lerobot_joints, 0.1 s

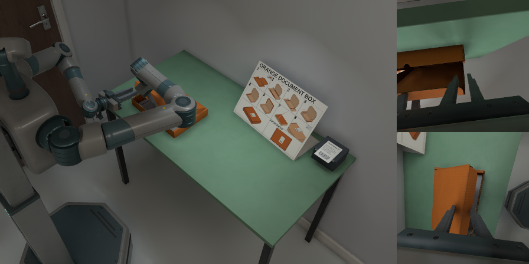R joints 87 22 -92 107 67 -87 -4, 630 -35 945, 33 0 -94, -94 0 -33, 46. L joints 67 34 -118 128 -27 -101 111, 605 148 900, 98 1 -18, -1 100 -3, 27. Torso joints 711. Base. Camera -210 -1143 2223, 48 48 -74, 71 -70 1
{"right_j1.pos": 86.9, "right_j2.pos": 21.8, "right_j3.pos": -91.5, "right_j4.pos": 106.9, "right_j5.pos": 67.2, "right_j6.pos": -86.7, "right_j7.pos": -3.8, "right_grip.pos": 36, "left_j1.pos": 67.0, "left_j2.pos": 34.2, "left_j3.pos": -117.6, "left_j4.pos": 127.8, "left_j5.pos": -27.1, "left_j6.pos": -101.4, "left_j7.pos": 111.4, "left_grip.pos": 21, "t1.pos": 711.4, "forward.pos": 0.0, "left.pos": 0.0, "turn_left.pos": 0.0}

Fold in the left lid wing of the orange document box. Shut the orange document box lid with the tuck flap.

{"right_j1.pos": 86.0, "right_j2.pos": 21.9, "right_j3.pos": -92.8, "right_j4.pos": 108.9, "right_j5.pos": 63.3, "right_j6.pos": -86.4, "right_j7.pos": -1.4, "right_grip.pos": 36, "left_j1.pos": 62.5, "left_j2.pos": 38.5, "left_j3.pos": -114.4, "left_j4.pos": 131.7, "left_j5.pos": -32.0, "left_j6.pos": -101.1, "left_j7.pos": 107.4, "left_grip.pos": 21, "t1.pos": 711.3, "forward.pos": 0.1, "left.pos": -0.1, "turn_left.pos": 0.0}
